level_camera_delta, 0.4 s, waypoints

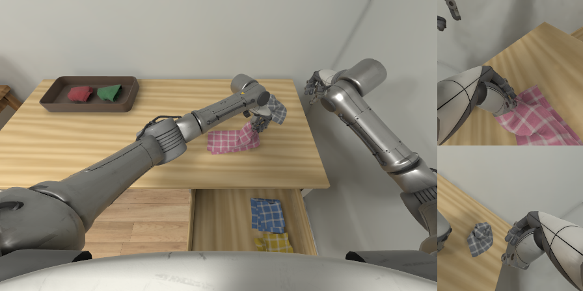R 349 481 547, 0 98 17, 0 -17 98, 28, tips 15 29 134, 25 73 136, 7 73 135, -11 73 131. L 163 641 518, -16 99 -2, -98 -16 -11, 0, tips 18 -48 132, 25 -62 135, 7 -60 134, -11 -57 131. Base. Head 0 56. Camera 1520, 0 83 56, 100 0 0

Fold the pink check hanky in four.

R506497506500500500499t500500500i500500501r500500500 L511521500501496501500t500492497i499506498m500501500r500500500 B500500500
